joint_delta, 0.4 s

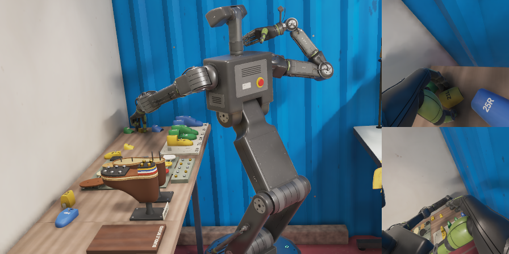R joints 131 118 -57 139 -21 71 -117, 131 -208 485, -11 91 -40, 98 16 8, 96, tips 15 -12 123, 21 106 124, 4 106 125, -13 107 122, -28 104 102. L joints 66 20 -72 49 46 -50 35, 693 175 8, 0 0 -100, -100 1 0, 52, tips 15 -13 124, 24 -80 126, 6 -80 125, -10 -40 66, -22 -39 59. Torso joints 461. Base. Camera -1394 1292 694, 78 -55 -29, -60 -80 -9

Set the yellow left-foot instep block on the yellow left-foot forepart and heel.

Rt500500500 L500499500498500501500477t500487500i500512500m500513500r500499500l500500500 B500500500
